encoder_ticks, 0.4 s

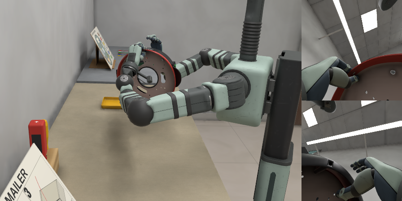R joints 89 43 67 98 -71 -28 -68, 467 -41 351, 2 99 10, -1 -10 99, 70, tips 12 -2 104, 17 81 106, 3 81 105, -11 81 102. L joints 77 44 90 102 -46 -28 -72, 477 12 354, 0 -100 5, -12 -5 -99, 0, tips 12 -31 104, 17 -40 105, 4 -42 104, -11 -40 102. Torso joints 677. Base. Camera -103 1272 611, 37 -87 -33, -91 -41 5
3063,2539,2811,3161,1243,1730,1279,70,12,-2,104,17,81,106,3,81,105,-11,81,102,2926,2547,3069,3206,1521,1729,1227,0,12,-31,104,17,-40,105,4,-42,104,-11,-40,102,677,0,0,2048

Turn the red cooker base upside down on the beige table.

3095,2713,2807,3223,1308,1673,1331,70,13,-2,104,17,81,105,4,82,105,-11,81,102,2951,2578,3054,3238,1549,1762,1207,0,17,-63,86,16,-22,95,4,-35,100,-10,-35,99,677,0,0,2048
